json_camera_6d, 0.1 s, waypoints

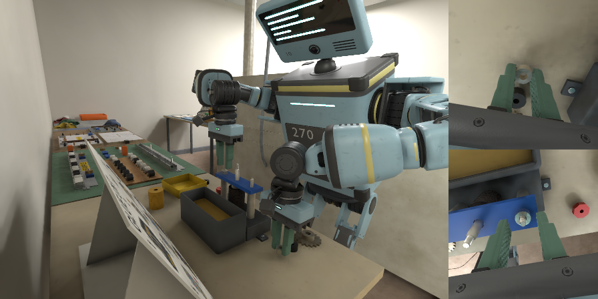R 1 41 700, -1 97 25, -60 -20 77, 32. L 131 223 532, -3 97 24, -60 -21 77, 19. Base. Camera 369, 2 -97 -24
{"right": {"position": [0.001, 0.041, 0.700], "rotation": [-0.800, 0.137, -0.584, -0.599, -0.204, 0.774], "gripper": 0.032}, "left": {"position": [0.131, 0.223, 0.532], "rotation": [-0.799, 0.124, -0.588, -0.600, -0.213, 0.771], "gripper": 0.019}, "base": [0.000, 0.000, 0.000]}

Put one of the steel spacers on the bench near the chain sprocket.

{"right": {"position": [0.001, 0.058, 0.705], "rotation": [-0.799, 0.136, -0.586, -0.601, -0.198, 0.774], "gripper": 0.031}, "left": {"position": [0.131, 0.236, 0.535], "rotation": [-0.796, 0.120, -0.593, -0.604, -0.218, 0.766], "gripper": 0.011}, "base": [0.000, 0.000, 0.000]}
